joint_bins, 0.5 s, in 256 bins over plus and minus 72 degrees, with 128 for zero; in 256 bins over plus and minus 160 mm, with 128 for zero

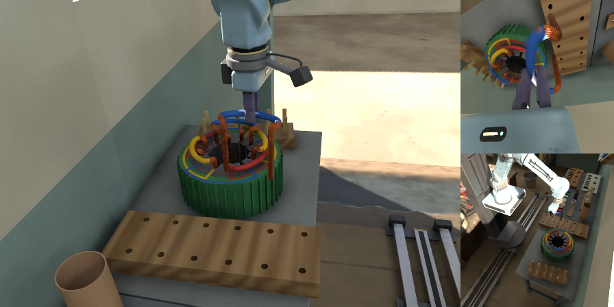R joints 25 33 19 86 -33 74 -16, 597 -129 263, 1 -1 -100, 14 99 -1, 10. Torso joints 536. Base. Camera 475 436 561, 24 -80 -55, -97 -23 -8

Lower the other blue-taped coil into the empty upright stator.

117 128 107 124 139 132 204 0 127 128 128 128
